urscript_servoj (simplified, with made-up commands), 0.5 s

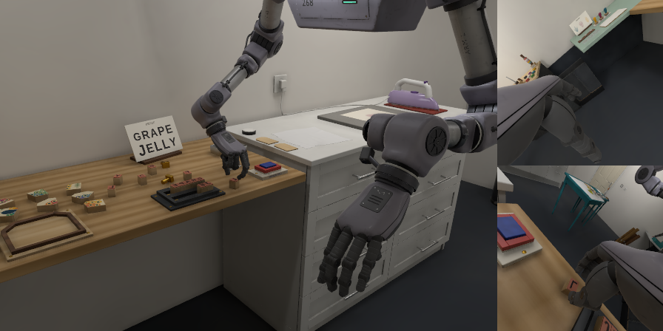R joints -45 41 112 71 -70 -109, 85 -347 51, 1 0 -100, -32 95 0, 36, tips 15 21 124, 23 72 125, 5 72 125, -11 40 66, -27 38 59. L joints -26 17 125 9 -61 11, 346 327 166, 0 0 -100, -100 0 0, 96, tips 15 12 123, 26 -105 124, 5 -106 125, -16 -106 122, -40 -102 103. Torso joints 647. Base. Camera 830 673 544, -58 -74 -35, -79 61 1
right: servoj([-0.7886, 0.7208, 1.9614, 1.2476, -1.2136, -1.9033])
right: rq_move(159)
right: set_thumb([0.015, 0.021, 0.124])
right: set_index([0.023, 0.072, 0.125])
right: set_middle([0.005, 0.072, 0.125])
right: set_ring([-0.011, 0.040, 0.066])
right: set_little([-0.027, 0.038, 0.059])
left: servoj([-0.4467, 0.3032, 2.1800, 0.1566, -1.0730, 0.1955])
left: rq_move(0)
left: set_thumb([0.015, 0.012, 0.123])
left: set_index([0.026, -0.105, 0.124])
left: set_middle([0.005, -0.106, 0.125])
left: set_ring([-0.016, -0.106, 0.122])
left: set_little([-0.040, -0.102, 0.103])
set_torso([0.647])
set_base([0.000, 0.000, 0.0000])

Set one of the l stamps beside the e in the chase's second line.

right: servoj([-0.7763, 0.7039, 1.9498, 1.2355, -1.2326, -1.9046])
right: rq_move(164)
right: set_thumb([0.015, 0.023, 0.124])
right: set_index([0.023, 0.071, 0.125])
right: set_middle([0.005, 0.070, 0.125])
set_base([0.000, 0.000, -0.0003])
